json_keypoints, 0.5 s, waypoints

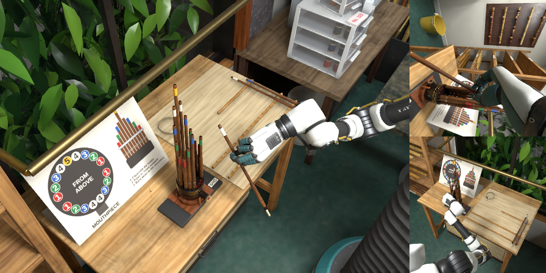R 544 -392 272, 57 -57 -59, 77 62 14, 3, tips 16 38 125, 24 56 125, 7 56 124, -10 43 56, -22 42 51. Base. Camera 920 168 1136, -29 -58 -76, -90 44 0
{"arm": {"points": [475.7, -323.8, 342.4, 535.3, -399.6, 269.9, 553.3, -385.0, 273.3], "thumb": [15.5, 37.8, 124.9], "index": [24.0, 56.0, 125.3], "middle": [6.8, 56.4, 124.2], "ring": [-9.9, 43.4, 55.7], "little": [-21.7, 41.6, 51.2]}, "base": [0.0, 0.0, 0.000]}

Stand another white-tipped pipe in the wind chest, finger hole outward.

{"arm": {"points": [499.0, -321.1, 370.5, 575.9, -413.4, 362.1, 590.2, -399.3, 362.1], "thumb": [17.2, 52.1, 119.8], "index": [21.7, 47.8, 122.1], "middle": [6.1, 49.9, 121.2], "ring": [-10.0, 43.7, 55.4], "little": [-21.0, 40.8, 51.9]}, "base": [0.0, -0.1, 0.000]}
